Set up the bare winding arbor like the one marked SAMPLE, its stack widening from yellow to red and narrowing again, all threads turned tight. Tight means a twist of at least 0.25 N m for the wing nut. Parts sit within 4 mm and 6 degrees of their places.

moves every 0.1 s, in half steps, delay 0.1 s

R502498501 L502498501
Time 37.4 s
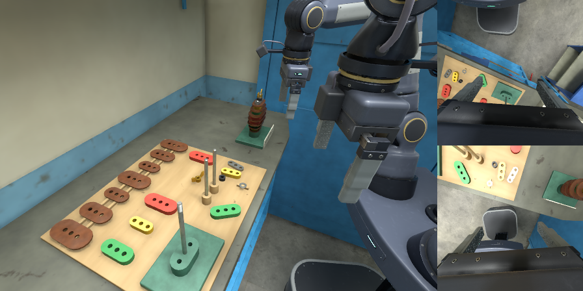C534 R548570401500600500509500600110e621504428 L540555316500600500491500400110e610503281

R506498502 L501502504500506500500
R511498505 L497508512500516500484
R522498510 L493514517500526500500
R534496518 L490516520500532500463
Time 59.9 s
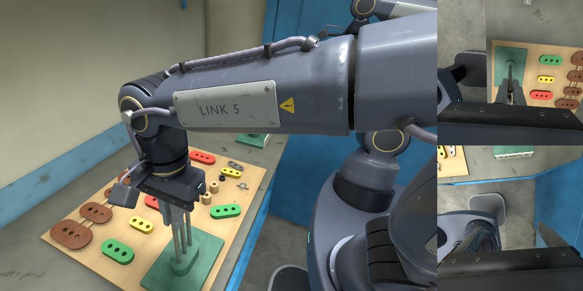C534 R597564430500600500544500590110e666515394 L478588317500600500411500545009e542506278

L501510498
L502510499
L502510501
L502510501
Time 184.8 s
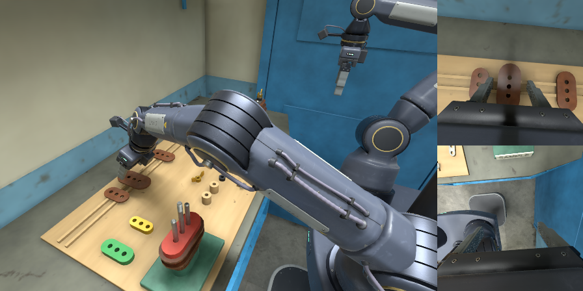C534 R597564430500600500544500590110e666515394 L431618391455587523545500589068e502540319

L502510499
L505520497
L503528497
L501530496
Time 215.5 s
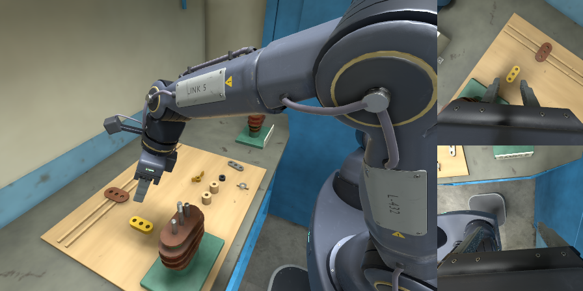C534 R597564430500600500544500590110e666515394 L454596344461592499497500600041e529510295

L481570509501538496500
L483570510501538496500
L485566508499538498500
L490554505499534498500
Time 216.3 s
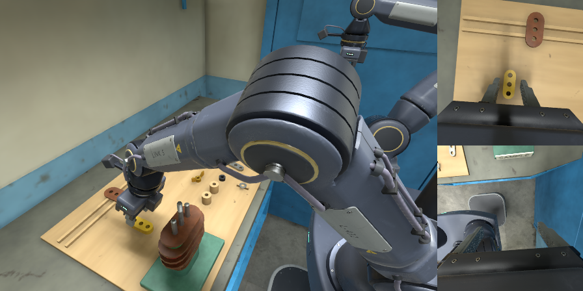C534 R597564430500600500544500590110e666515394 L448621348470594515545500590041e513522294

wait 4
L502498499
hold
hold
L502508499
L504520499
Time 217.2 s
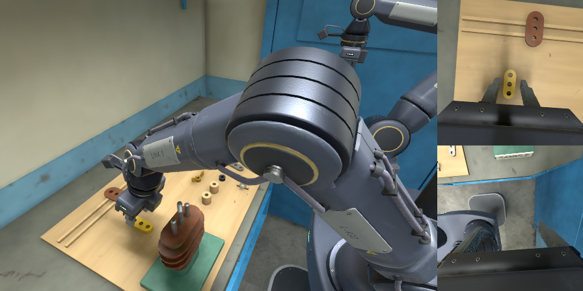C534 R597564430500600500544500590110e666515394 L448621348470594515545500589041e513522293

L504528499
L502528501
L502526499
L501520498502502501476
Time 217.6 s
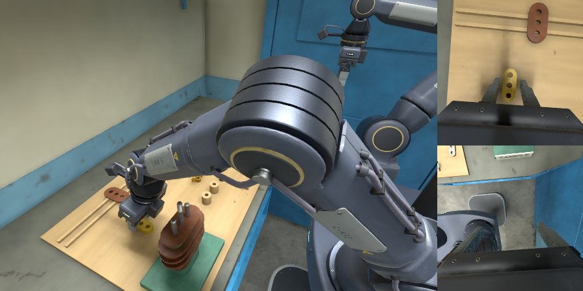C534 R597564430500600500544500590110e666515394 L448627348470594515545500589041e511524295

L501510498
hold
L502500501
hold
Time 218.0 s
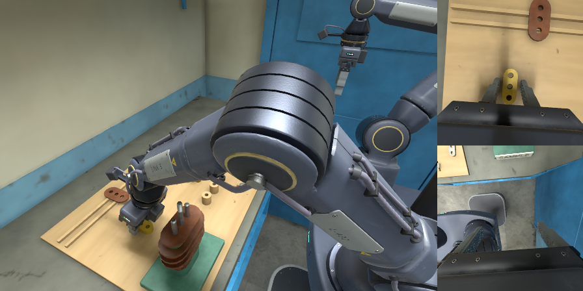C534 R597564430500600500544500590110e666515394 L448629348470594516546499589036e510525295

hold
hold
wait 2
L502484499499494502500
L502468499499488502500
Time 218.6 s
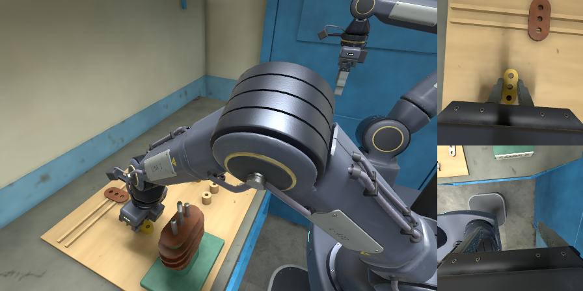C534 R597564430500600500544500590110e666515394 L448629348470594516545499589027e509525295

L503450497500478500500
L504438495500468500500
L508432494500462500500
L510434493498462499500
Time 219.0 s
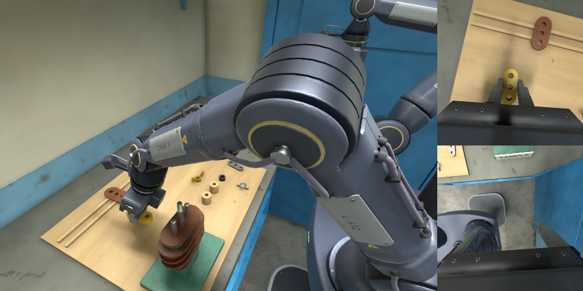C534 R597564430500600500544500590110e666515394 L449618347467594510528500596027e515520296

L511432491500460500500
L516434488500460500500
L519436485500462500500
L520438483500464500500
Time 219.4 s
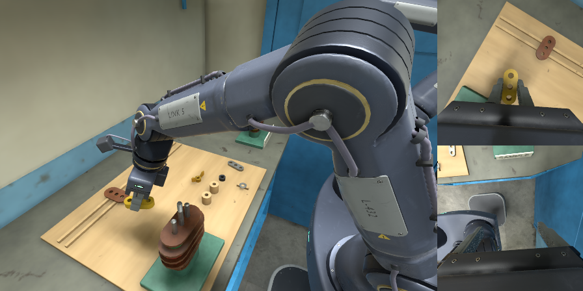C534 R597564430500600500544500590110e666515394 L451604345466594500499500600027e522514298

L523440479498462499500
L527442479498462499500
L529444477500462500500
L531446473500462500500
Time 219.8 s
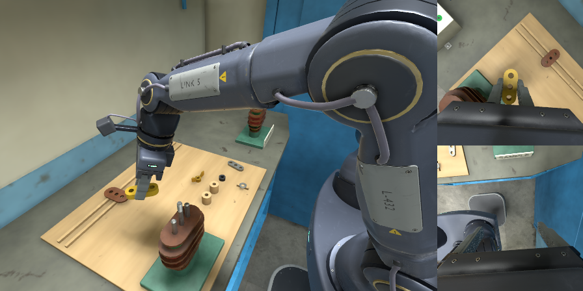C534 R597564430500600500544500590110e666515394 L456591341467594490471500596027e529510297

L534450470500462500500
L536454469500462500500
L541456466501460498500
L543462465499462498500
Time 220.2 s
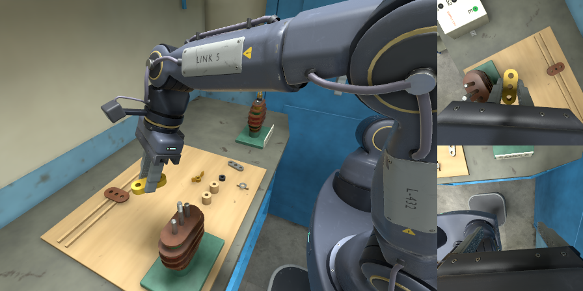C534 R597564430500600500544500590110e666515394 L464581335471594482445499584027e535506294

L545468461498462499500
L547478459500462500500
L550488456500460500500
L549498460500462500500
